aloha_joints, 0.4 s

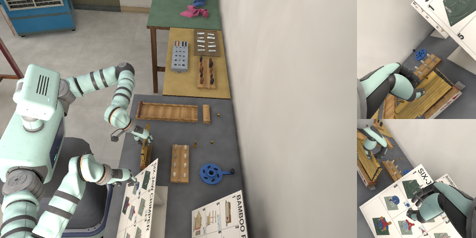R joints 114 93 -64 134 119 -93 89, 448 -203 238, 0 0 -100, 98 19 0, 19, tips 12 24 104, 18 55 105, 3 56 105. L joints 106 47 -67 119 101 -114 128, 499 17 151, 2 -1 -100, -100 7 -2, 8, tips 13 -29 104, 18 -50 105, 3 -51 104. Torso joints 139. Base. Camera 594 -561 1063, 6 62 -78, 100 -3 5
[1.857, 0.815, -1.170, 2.076, 1.758, -1.996, 2.228, 0.10, 0.013, -0.029, 0.104, 0.018, -0.050, 0.105, 0.003, -0.051, 0.104, 1.983, 1.622, -1.113, 2.336, 2.076, -1.630, 1.548, 0.24, 0.012, 0.024, 0.104, 0.018, 0.055, 0.105, 0.003, 0.056, 0.105, 0.139, 0.000, 0.000, 0.000]

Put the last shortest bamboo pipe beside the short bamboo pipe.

[1.857, 0.815, -1.170, 2.076, 1.759, -1.996, 2.228, 0.11, 0.013, -0.028, 0.104, 0.018, -0.051, 0.105, 0.003, -0.052, 0.104, 1.983, 1.622, -1.113, 2.337, 2.076, -1.630, 1.548, 0.24, 0.012, 0.024, 0.104, 0.018, 0.055, 0.105, 0.003, 0.055, 0.105, 0.139, 0.000, 0.000, 0.000]
